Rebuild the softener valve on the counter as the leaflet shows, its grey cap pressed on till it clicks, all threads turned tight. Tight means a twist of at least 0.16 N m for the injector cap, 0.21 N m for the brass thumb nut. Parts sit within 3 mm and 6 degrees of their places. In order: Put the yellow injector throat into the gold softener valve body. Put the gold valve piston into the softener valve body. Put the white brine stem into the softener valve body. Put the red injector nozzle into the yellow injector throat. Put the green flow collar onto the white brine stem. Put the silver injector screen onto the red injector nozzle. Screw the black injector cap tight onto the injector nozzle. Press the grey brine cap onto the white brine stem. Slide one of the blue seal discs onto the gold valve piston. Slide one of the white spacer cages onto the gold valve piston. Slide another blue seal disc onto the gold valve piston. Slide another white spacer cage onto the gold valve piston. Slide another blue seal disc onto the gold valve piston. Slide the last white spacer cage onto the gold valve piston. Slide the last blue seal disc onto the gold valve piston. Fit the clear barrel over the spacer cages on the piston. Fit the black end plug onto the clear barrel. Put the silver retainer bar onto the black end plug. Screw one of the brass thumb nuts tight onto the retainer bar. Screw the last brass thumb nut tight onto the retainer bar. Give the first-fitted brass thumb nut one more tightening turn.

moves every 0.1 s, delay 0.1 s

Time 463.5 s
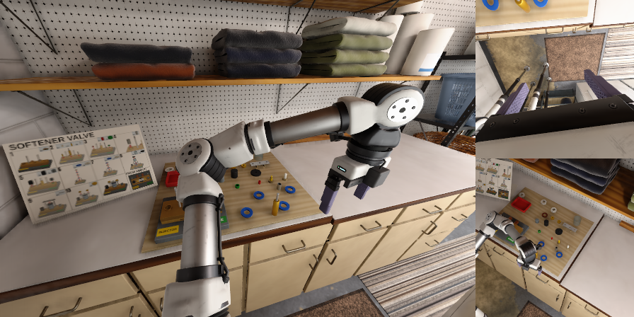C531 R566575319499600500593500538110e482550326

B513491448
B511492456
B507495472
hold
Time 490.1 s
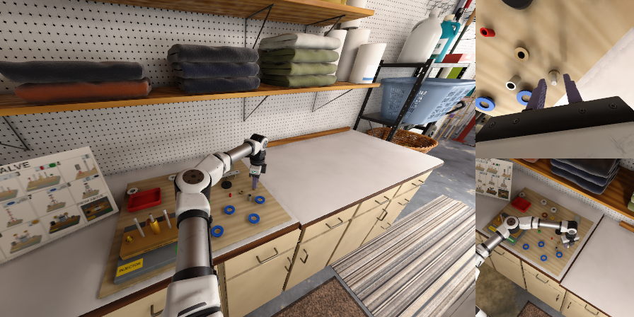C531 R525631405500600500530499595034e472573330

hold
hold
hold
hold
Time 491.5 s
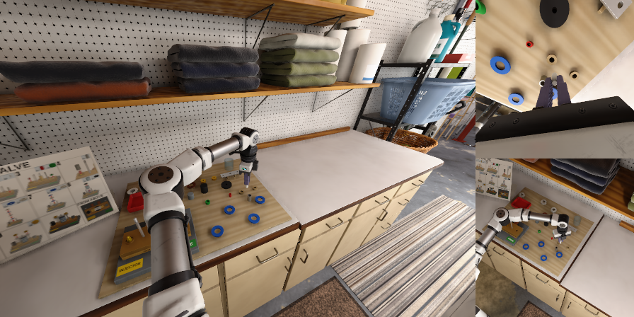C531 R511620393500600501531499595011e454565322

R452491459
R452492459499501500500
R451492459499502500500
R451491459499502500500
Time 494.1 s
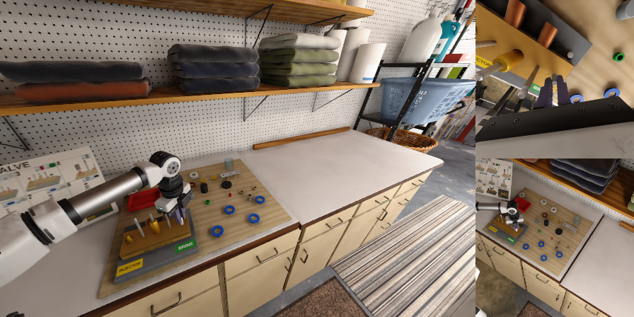C531 R452621344500600499537501593011e409563263

R500506500
R500504500
R500502500
hold
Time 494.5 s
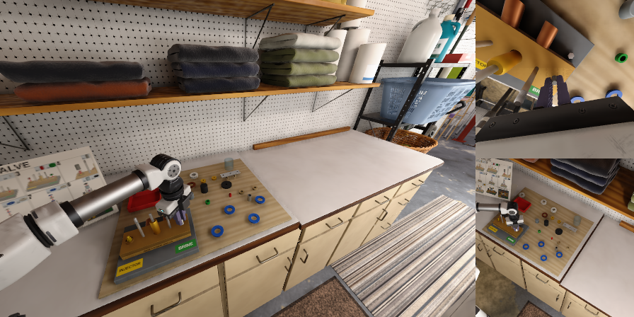C531 R452623343500600499537500593011e409564263

hold
R500501500499500500510
hold
hold
hold
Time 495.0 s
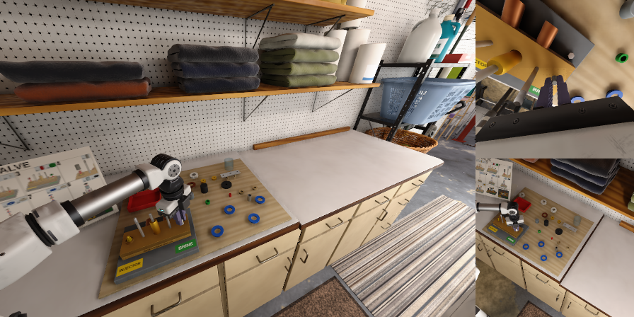C531 R452623343500600499537501593011e409563264

hold
hold
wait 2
R500492500
R500482500
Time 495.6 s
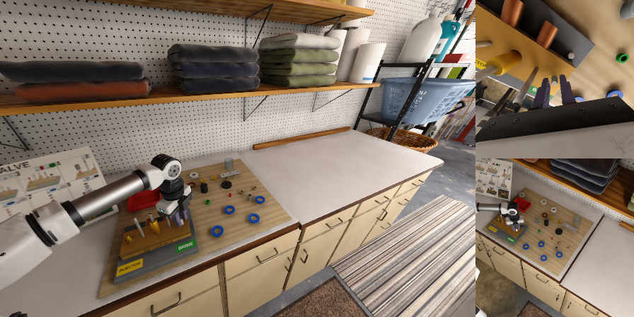C531 R452623343500600499537501593021e409564264

R499468500
R499456501
R500451500
R501453501500500500514
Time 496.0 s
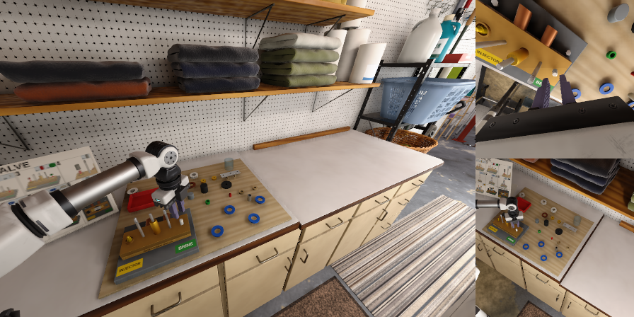C531 R451610344500600499537501593021e411558263

R503466504
R508482510
R517501520
R525515529
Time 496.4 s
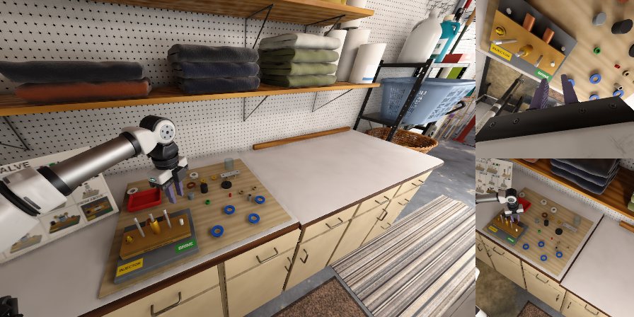C531 R453595346500600499537501593033e414551266

R531526536
R536530541
R538532544
R538532544
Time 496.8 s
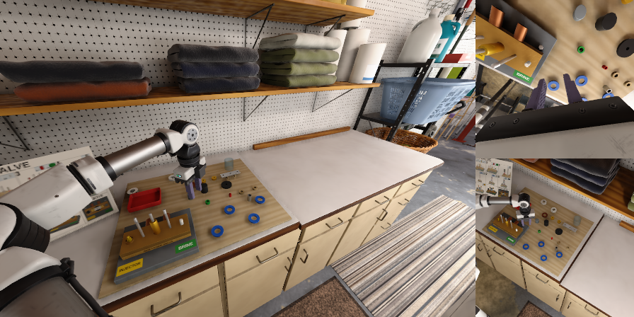C531 R468606363500600498537501593035e422556289

R538532544501501500500
R537532543
R535531541
R531529536
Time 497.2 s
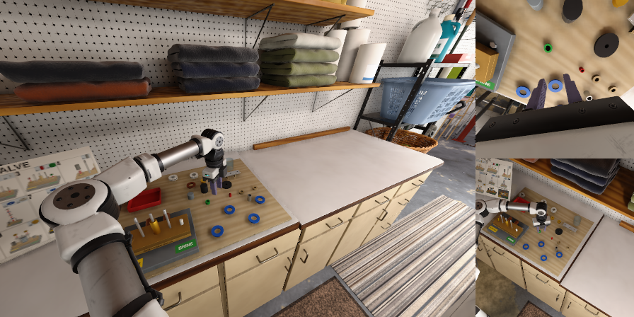C531 R484619381500600499538501593035e436563309

R523522526
R514514516
R506506508
R501502502501500500500
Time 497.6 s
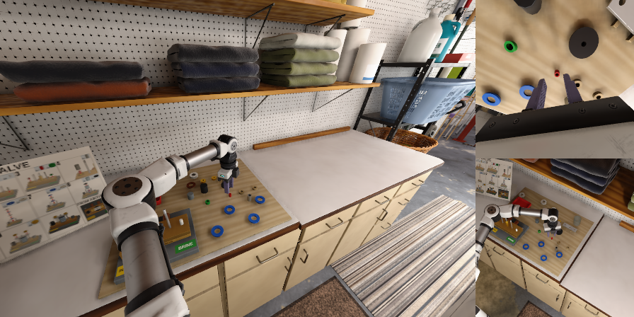C531 R493628391500600499538501593035e443568316

hold
hold
hold
R501508500
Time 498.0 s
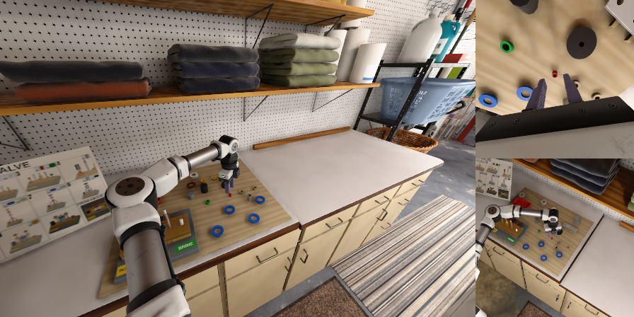C531 R493628391500600500538500593035e443568316

R501517500
R500522500
R500520499
R500512499
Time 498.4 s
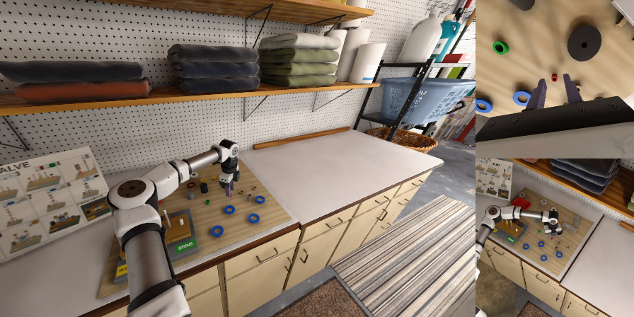C531 R493634391500600500538500593035e443570316

hold
hold
R500500500500500500466
hold
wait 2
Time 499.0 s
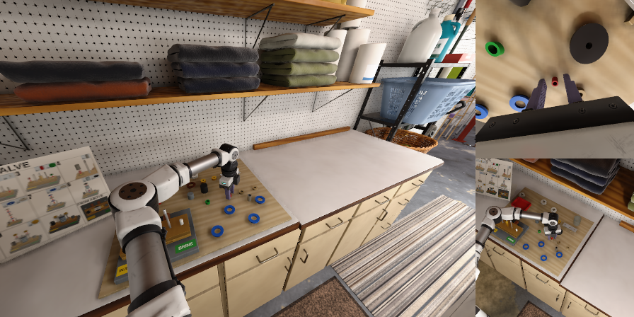C531 R493637391500600500538500593035e442572316

hold
hold
hold
hold
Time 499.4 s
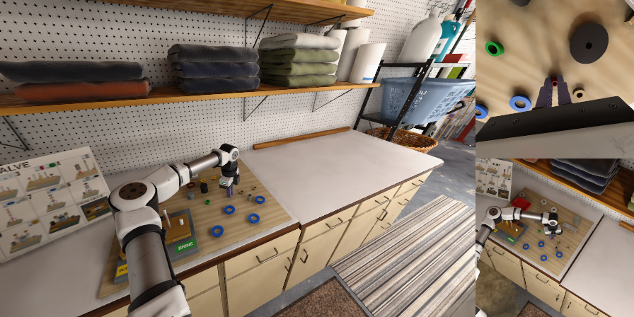C531 R493637391500600500538500593012e442572316

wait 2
R500493500
R498484499
R489474492
R479468482
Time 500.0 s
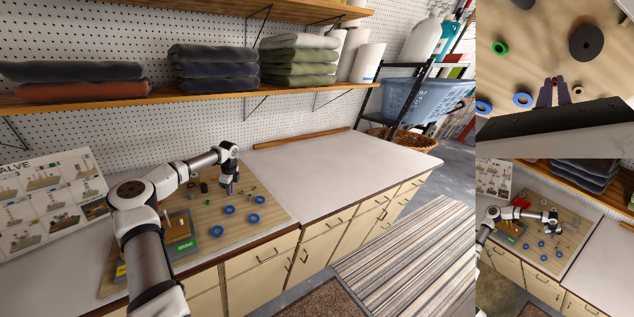C531 R493632390500600500538500593012e442570316

R467468473
R459471468
R456472465
R456473464
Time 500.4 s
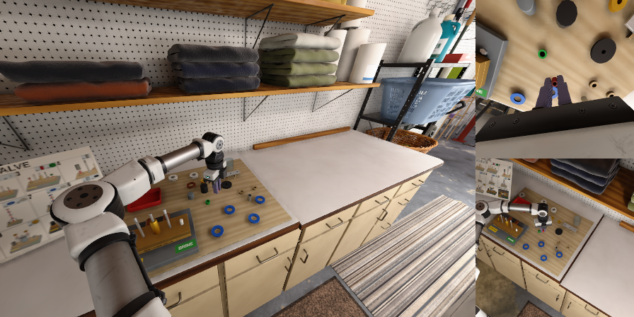C531 R478619379500600500538500593012e431563304

R456473464
R455473464
R455473464e481485454
R455474464
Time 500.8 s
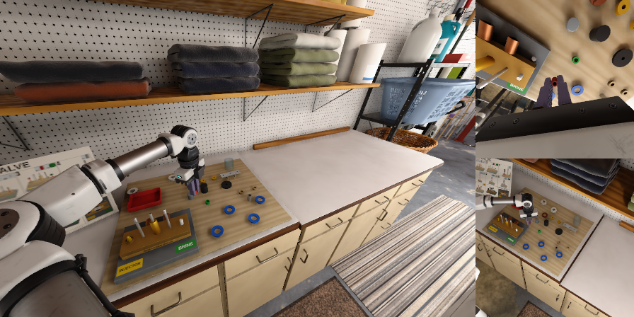C531 R459607363500600500538500593012e419557285

R454475464
R454477463
R453483462
R452490462
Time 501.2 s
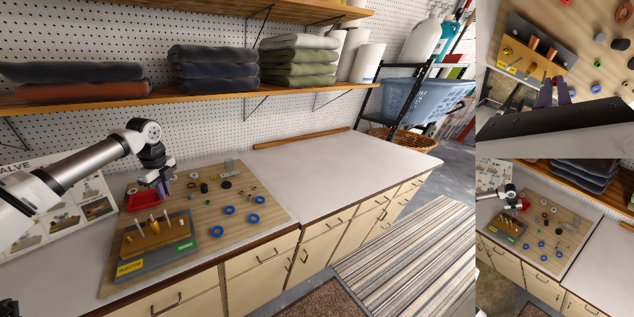C531 R439597347500600500538500593012e413553264

R453496463
R457500465
R467505473
R478510482
